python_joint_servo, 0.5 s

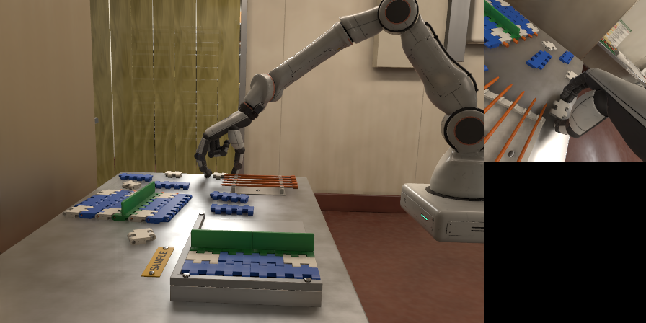R joints 16 27 98 19 24 -41, 727 -136 21, 0 1 -100, 100 -4 0, 59, tips 21 26 177, 34 107 178, 9 106 177, -14 57 94, -30 55 85. Torso joints 452. Base. Camera 605 1213 315, 4 -98 -19, -100 -5 2
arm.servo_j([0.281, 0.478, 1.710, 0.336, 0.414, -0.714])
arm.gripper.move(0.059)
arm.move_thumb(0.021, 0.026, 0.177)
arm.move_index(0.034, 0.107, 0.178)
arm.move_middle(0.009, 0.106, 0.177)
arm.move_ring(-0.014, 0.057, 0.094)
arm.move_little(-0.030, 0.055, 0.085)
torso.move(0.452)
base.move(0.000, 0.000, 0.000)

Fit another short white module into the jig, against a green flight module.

arm.servo_j([0.280, 0.479, 1.710, 0.326, 0.417, -0.707])
arm.gripper.move(0.030)
arm.move_thumb(0.022, 0.046, 0.174)
arm.move_index(0.033, 0.096, 0.177)
arm.move_middle(0.009, 0.095, 0.176)
arm.move_ring(-0.014, 0.057, 0.090)
arm.move_little(-0.030, 0.056, 0.081)
